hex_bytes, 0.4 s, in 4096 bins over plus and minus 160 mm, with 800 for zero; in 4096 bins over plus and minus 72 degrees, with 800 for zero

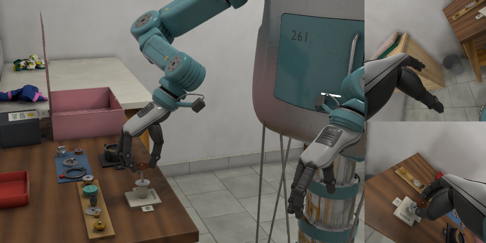R -88 416 913, 0 100 0, -95 0 -31, 26, tips 16 25 124, 24 66 125, 7 67 125. L 241 406 742, 0 100 0, 75 0 66, 96, tips 15 12 123, 21 -106 124, 4 -106 125. Camera 1306, 0 33 94, 100 0 0

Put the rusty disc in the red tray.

77797C6CA7FA8568BBE29800800800800800800800800800800800800800800800000800800800800800800800800800
